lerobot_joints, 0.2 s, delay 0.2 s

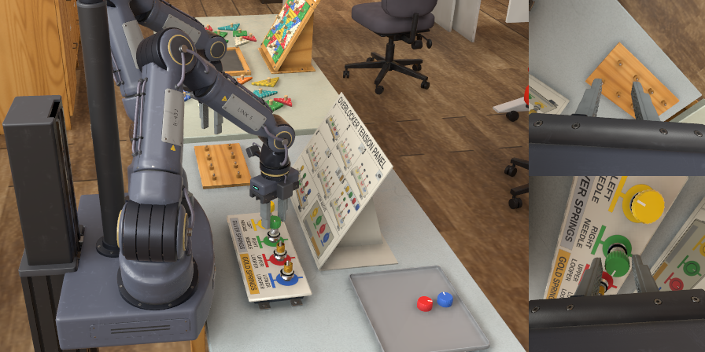R joints -83 62 -48 106 39 49 72, 325 90 951, 0 0 -100, 83 56 0, 39. L joints 12 -15 -30 127 -27 56 13, 200 420 1041, 0 0 -100, -66 76 0, 39. Torso joints 578. Base. Camera 118 -1280 1839, 12 87 -49, 99 -12 1
{"right_j1.pos": -82.7, "right_j2.pos": 62.0, "right_j3.pos": -48.4, "right_j4.pos": 105.6, "right_j5.pos": 39.0, "right_j6.pos": 48.6, "right_j7.pos": 72.0, "right_grip.pos": 35, "left_j1.pos": 11.9, "left_j2.pos": -15.1, "left_j3.pos": -30.0, "left_j4.pos": 126.8, "left_j5.pos": -27.4, "left_j6.pos": 55.7, "left_j7.pos": 12.7, "left_grip.pos": 36, "t1.pos": 578.0, "forward.pos": 0.0, "left.pos": 0.0, "turn_left.pos": 0.0}

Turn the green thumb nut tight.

{"right_j1.pos": -74.9, "right_j2.pos": 56.0, "right_j3.pos": -36.8, "right_j4.pos": 105.4, "right_j5.pos": 24.4, "right_j6.pos": 43.7, "right_j7.pos": 30.7, "right_grip.pos": 35, "left_j1.pos": 11.9, "left_j2.pos": -15.1, "left_j3.pos": -30.0, "left_j4.pos": 126.8, "left_j5.pos": -27.4, "left_j6.pos": 55.7, "left_j7.pos": 12.7, "left_grip.pos": 36, "t1.pos": 578.1, "forward.pos": 0.0, "left.pos": 0.0, "turn_left.pos": 0.0}
